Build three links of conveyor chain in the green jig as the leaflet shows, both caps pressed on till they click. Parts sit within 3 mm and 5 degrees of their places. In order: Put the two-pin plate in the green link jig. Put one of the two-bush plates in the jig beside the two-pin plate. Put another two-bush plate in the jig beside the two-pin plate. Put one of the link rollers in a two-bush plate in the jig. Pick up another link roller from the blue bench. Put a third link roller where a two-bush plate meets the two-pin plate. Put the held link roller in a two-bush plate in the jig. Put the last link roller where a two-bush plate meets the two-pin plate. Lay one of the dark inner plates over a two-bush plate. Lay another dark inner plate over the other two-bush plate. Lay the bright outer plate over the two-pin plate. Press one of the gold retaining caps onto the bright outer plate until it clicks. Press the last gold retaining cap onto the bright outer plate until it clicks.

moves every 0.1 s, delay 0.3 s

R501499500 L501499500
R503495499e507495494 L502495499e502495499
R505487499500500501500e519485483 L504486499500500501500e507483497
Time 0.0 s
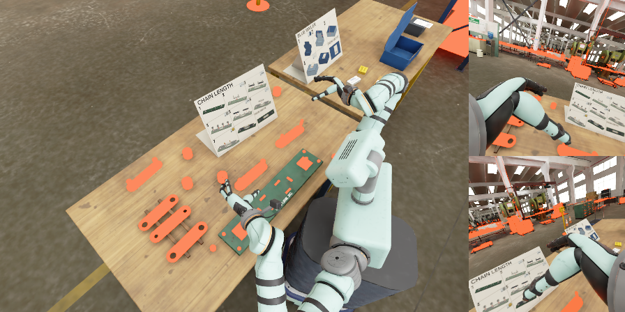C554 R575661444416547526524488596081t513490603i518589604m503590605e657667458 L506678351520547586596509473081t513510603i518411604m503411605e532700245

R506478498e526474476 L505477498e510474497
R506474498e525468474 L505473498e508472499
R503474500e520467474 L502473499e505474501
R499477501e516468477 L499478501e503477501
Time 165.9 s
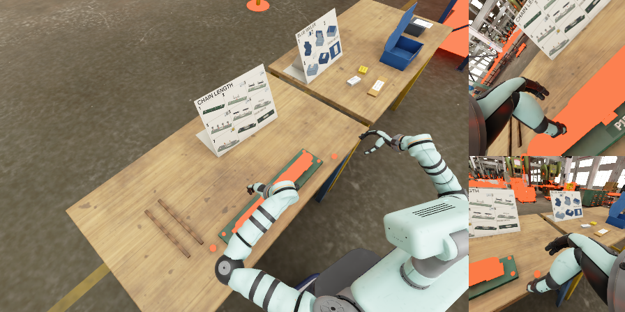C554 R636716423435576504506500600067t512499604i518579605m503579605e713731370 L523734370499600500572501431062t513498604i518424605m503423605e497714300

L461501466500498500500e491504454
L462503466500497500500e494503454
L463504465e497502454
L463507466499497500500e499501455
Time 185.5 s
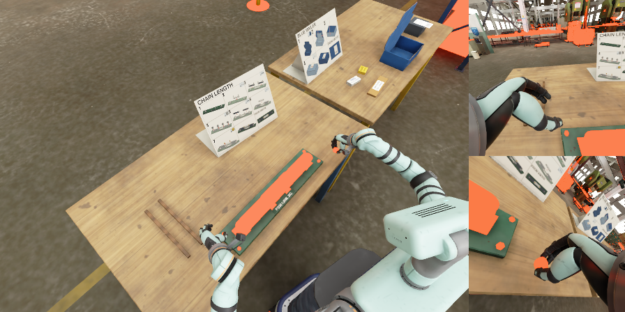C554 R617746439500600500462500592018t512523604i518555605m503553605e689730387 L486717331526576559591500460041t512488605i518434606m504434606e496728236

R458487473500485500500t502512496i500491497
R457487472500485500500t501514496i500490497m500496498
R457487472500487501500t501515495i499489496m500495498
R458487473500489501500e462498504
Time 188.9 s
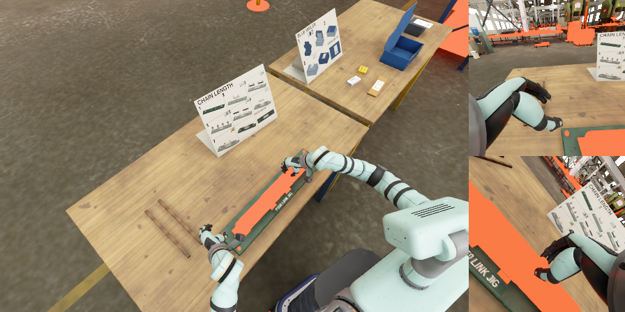C554 R559740403501600500421500562018t512523604i518555605m503553605e644728391 L486717331526576559591499460041t512488605i518434606m504434606e496728236

R501500500
R501501499
R501502499
R502503499
R502503500
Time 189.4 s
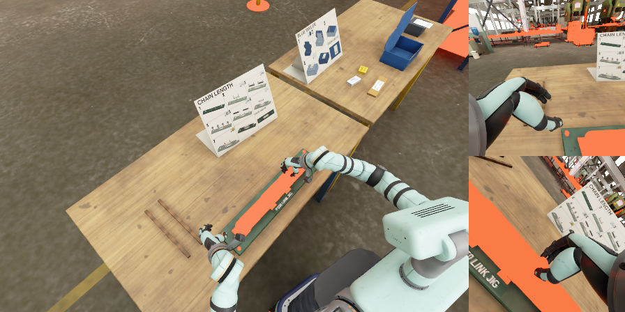C554 R559740403501600500421500562018t512523604i518555605m503553605e644728391 L486717331526576559591499460041t512488605i518434606m504434606e496728236

R501502500
hold
hold
hold
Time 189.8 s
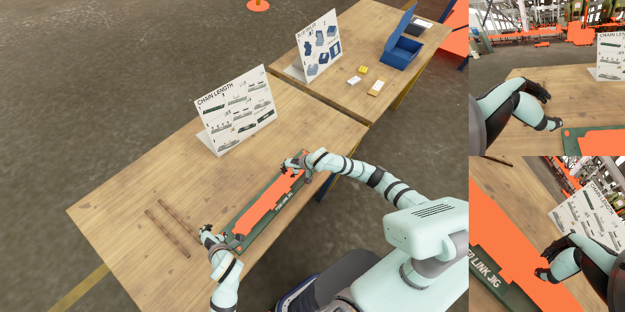C554 R559742403501600500421500562018t512523604i518555605m503553605e644729391 L486717331526576559591499460041t512488605i518434606m504434606e496728236

R501501500t502513497i499492498m500496499
R502504499i499491498
R502505499t503514497
R501506500t503516496i500490497m501496498
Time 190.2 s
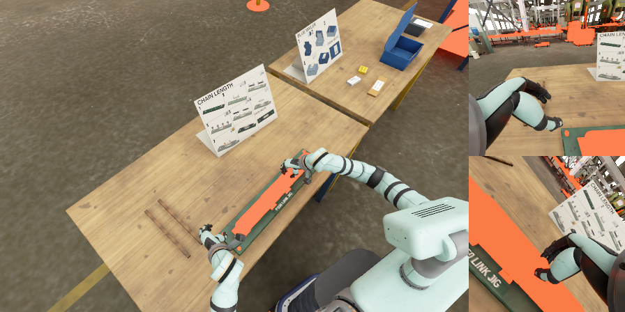C554 R559742403501600500421500562018t512523604i518554605m503553605e644730390 L486717331526576559591499460041t512488605i518434606m504434606e496728236

R501506500t503517495i500488496m501495498
Rt503519494i500487496
R501503500
R501501500
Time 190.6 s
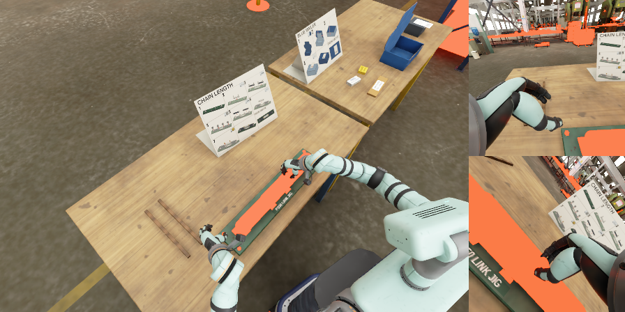C554 R559743403500600500421500562017t513523604i518554605m503552605e645730390 L486717331526576559591500460041t512488605i518434606m504434606e496728236

R500498499t502519494
R501496499
R501496499
hold
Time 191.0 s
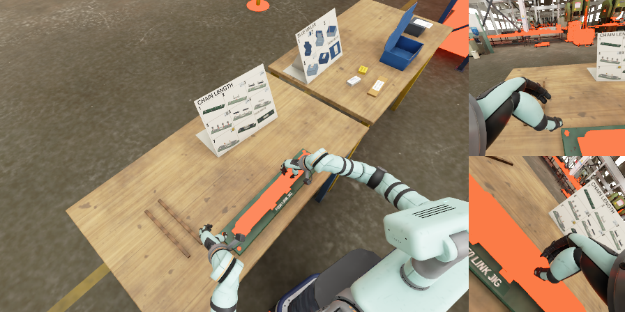C554 R559743403501600500421500562017t513523604i518554605m504552605e644730390 L486717331526576559591499460041t512488605i518434606m504434606e496728236

hold
R501496499
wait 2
Rt502515496i499491497m500496499
Rt501505499i500497499m500499499
Rt500499500i500501500m500501500
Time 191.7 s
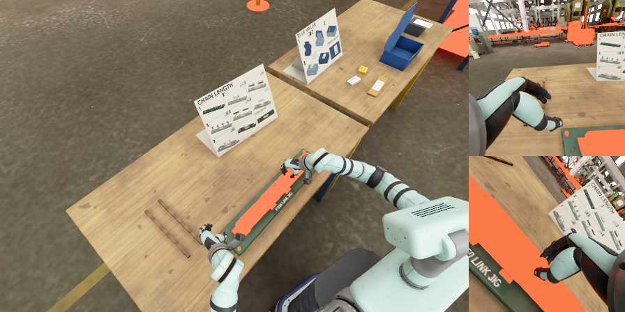C554 R559743403500600500421500562018t513523605i518554605m504552605e645730391 L486717331526576559591499460041t512488605i518434606m504434606e496728236

Rt500499500i500501500
Rt500499500i500502500m500502500
Rt500498500i500502500m500502500
Rt500495500i500505500m500507500
Rt500491500i500509500m500511500
Rt500493500
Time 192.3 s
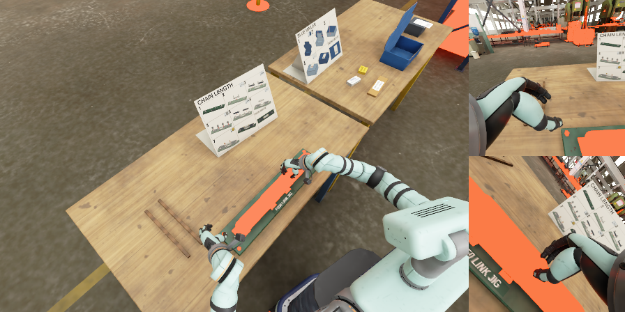C554 R559742403500600500421500562023t513520605i518556605m504555605e644729391 L486717331526576559591499460041t512488605i518434606m504434606e496728236

Rt500496500i499505500
hold
hold
R501496500
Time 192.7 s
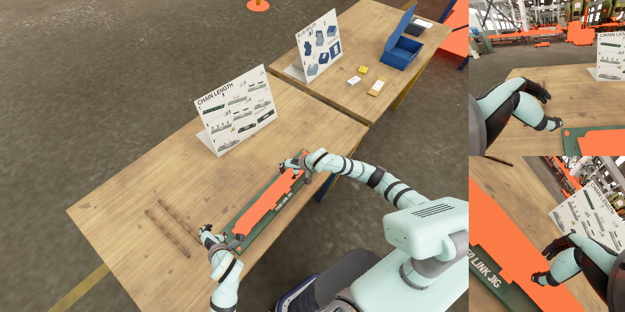C554 R559742403500600500421500562040t513513605i518565605m504566606e644729391 L486717331526576559591499460041t512488605i518434606m504434606e496728236

R501488500
R503479500
R507469501500502502500
R513464502499504503500
R525469506497508505500e516490507
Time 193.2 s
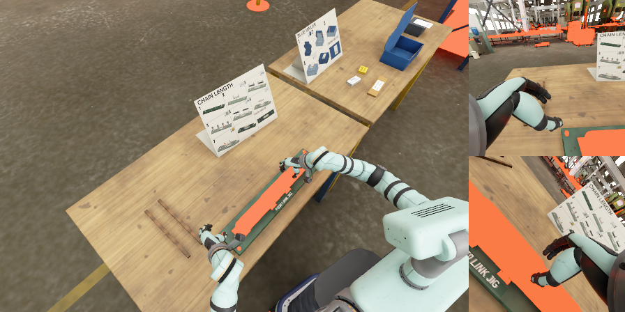C554 R559739403501600500421500562041t513512605i517565605m504566606e644728391 L486717331526576559591499460041t512488605i518434606m504434606e496728236

R536478509496511508500e529499505
R541487510495513510500e538504504
R543492511495514510500e541507501
R544494511495514509500e542508498
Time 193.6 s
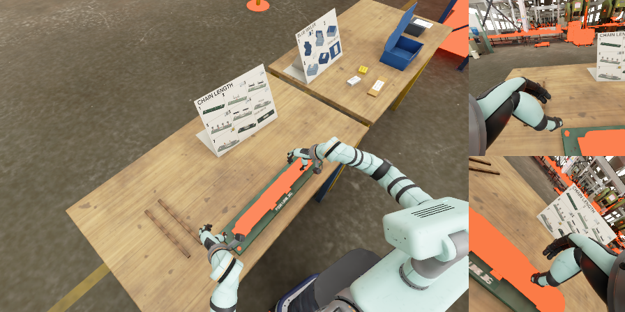C554 R568725405492600497429496570041t513512605i517565605m504566606e652722395 L486717331527576559591499460041t512488605i518434606m504434606e497728236

R543495511495515509500e542507495
R543495511495515510500e542507492
R544494511495514510500e542507489
R544495511495514510500e541507486
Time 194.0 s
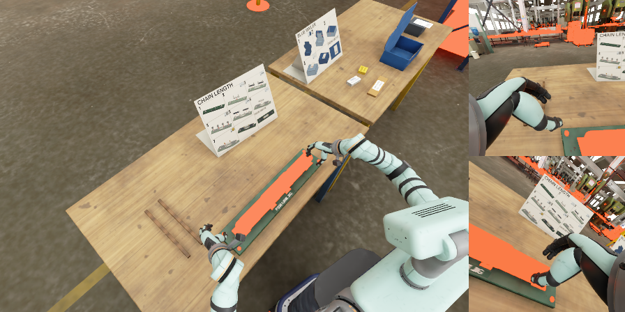C554 R586722410475597494447492584041t513512605i517565605m504566606e670725394 L486717331527576559591499460041t512488605i518434606m504434606e496728236

R543495511495515510500e539506484
R544495511495515509500e536507482
R543496510495514509500
R543496510495514510500
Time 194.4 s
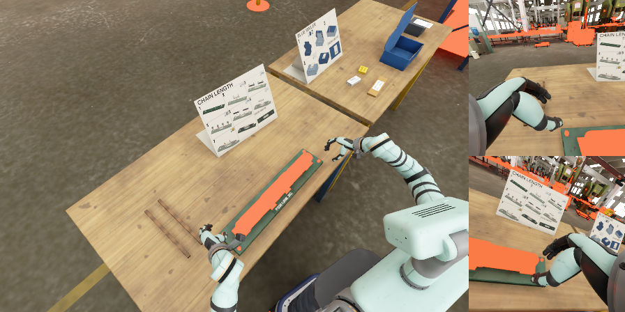C554 R605720415459591494468491594041t513512605i517565605m504566606e689728388 L486717331526576559591499460041t512488605i518434606m504434606e496728236

R543495510496514510500e527510477
R541495510496514509500e521510479
R538496509496513508500e518509481
R530497507497510506500e513507485
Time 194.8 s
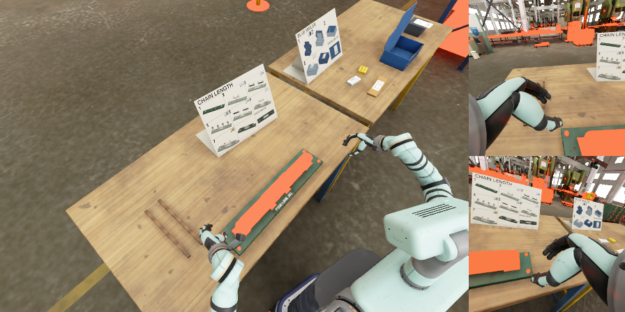C554 R621718419446584497487495599041t513512605i517565605m504566606e700731381 L486717331526576559591499460041t512488605i518434606m504434606e496728236

R520498505498507504500e507504490
R510499502499504502500
R504499500
hold
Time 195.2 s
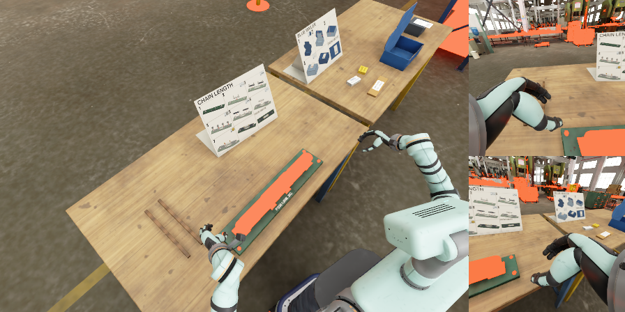C554 R636716423436577503505500600041t513512605i517565605m504566606e709735371 L486717331526576559591500460041t512488605i518434606m504434606e496728236

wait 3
R500499499
R499499498
hold
hold
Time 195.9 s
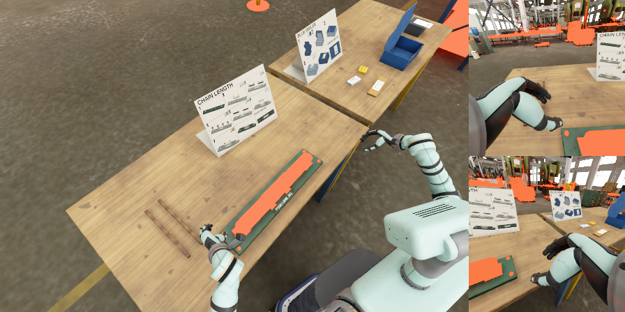C554 R636716423436577504506500600041t513512605i517565605m504566606e709735371 L486717331526576559591499460041t512488605i518434606m504434606e496728236

hold
hold
hold
hold
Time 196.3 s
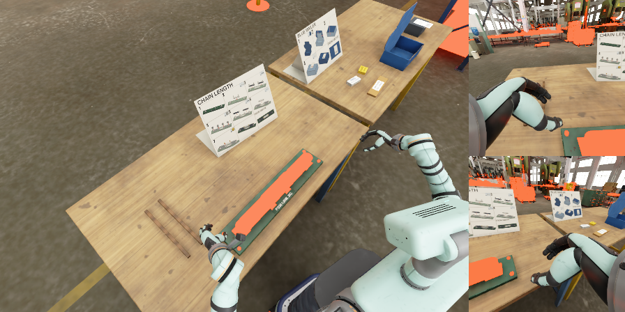C554 R636716423436577504506500600041t513512605i517565605m504566606e709735371 L486717331526576559591499460041t512488605i518434606m504434606e496728236

hold
hold
hold
hold
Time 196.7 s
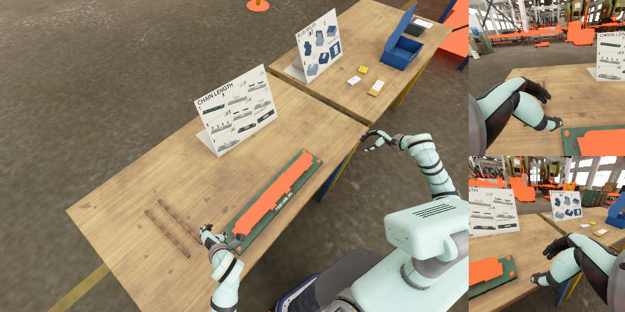C554 R636716423436577504506500600041t513512605i517565605m504566606e709735371 L486717331526576559591499460041t512488605i518434606m504434606e496728236

hold
hold
hold
hold
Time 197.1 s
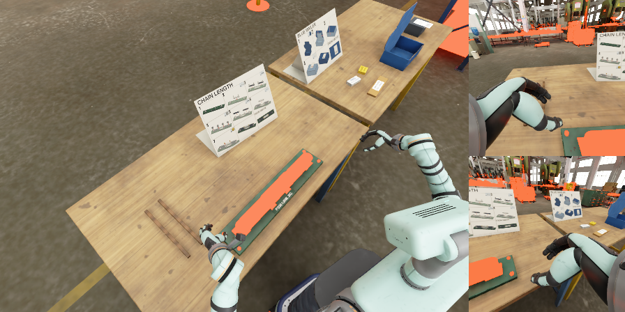C554 R636716423436577504506500600041t513512605i517565605m504566606e709735371 L486717331526576559591499460041t512488605i518434606m504434606e496728236

done
